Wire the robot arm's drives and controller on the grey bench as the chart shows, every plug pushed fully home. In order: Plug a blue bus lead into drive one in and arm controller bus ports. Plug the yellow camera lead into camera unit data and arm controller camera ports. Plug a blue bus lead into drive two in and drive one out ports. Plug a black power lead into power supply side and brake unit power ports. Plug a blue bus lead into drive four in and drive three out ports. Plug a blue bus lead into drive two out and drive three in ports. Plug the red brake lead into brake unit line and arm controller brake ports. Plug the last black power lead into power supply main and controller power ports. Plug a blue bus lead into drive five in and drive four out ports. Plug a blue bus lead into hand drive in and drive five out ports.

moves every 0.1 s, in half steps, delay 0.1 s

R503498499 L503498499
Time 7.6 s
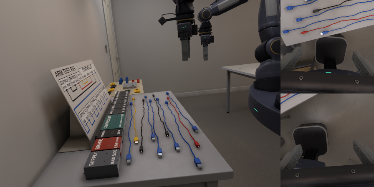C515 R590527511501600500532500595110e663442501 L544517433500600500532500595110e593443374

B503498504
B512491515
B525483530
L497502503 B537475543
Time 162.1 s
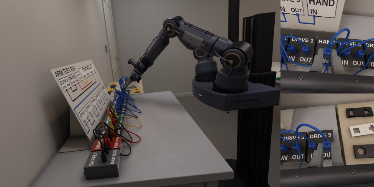C515 R463568599427568499499500600015e558471605 L464567551426567498498500600015e545483500

R484526499 L482526496
R490514499 L490514497
L497506497
hold
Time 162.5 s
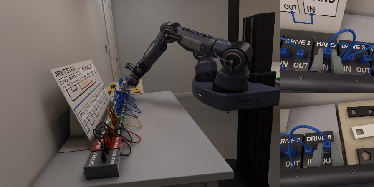C515 R459573599426568499499500600015e555475606 L460572551426567499498500600015e544487501

hold
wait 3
R503496497 L501498496
L502498494
hold
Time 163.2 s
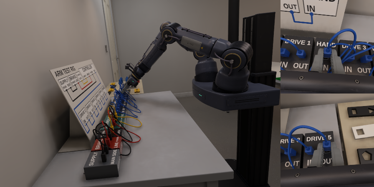C515 R460573599426568499499500600015e555474606 L460572551426567499498500600015e544487501

hold
L503498499
hold
R501500496 L503500499
R502504494 L503504499
R502508494 L501510498
R501510496 L501514498
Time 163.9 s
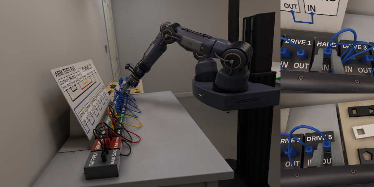C515 R460574599426568499499500600015e554475606 L460573551426567499498500600015e544488501

R501512496 L501516498
R501514496 L503514499
R503512499499500502500 L503512499
R503508499 L503510499
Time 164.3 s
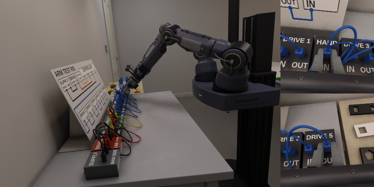C515 R459577598426567499499500600015e553477607 L460576551426567499498500600015e543490502

R503508499 L503510499501500498500
hold
hold
hold
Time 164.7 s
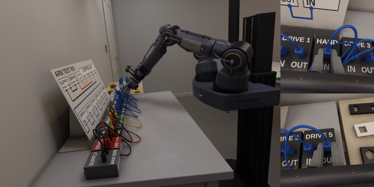C515 R460578598426567499499500600015e553478608 L460577551426567499498500600015e543490502

R501504496 L503504499
R501508496 L503508499
R501514496501500498500 L503514499
R501518498499498496500 L503520499
R501522498 L503522499499500496500
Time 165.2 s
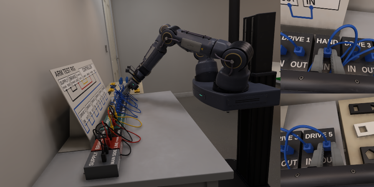C515 R460578598425567499499499600015e552479607 L460577551425566499498500600015e543491503

R501524498 L503526499
hold
R501516496
hold
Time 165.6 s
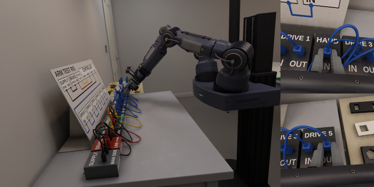C515 R459579598426567499498500600015e552480608 L460579551425567498498500600015e543492503

hold
R501508496 L503508499501502496500
R501500496501500498512 L503500499501502498512
R501498496 L503498499
R501498496500500500500
hold
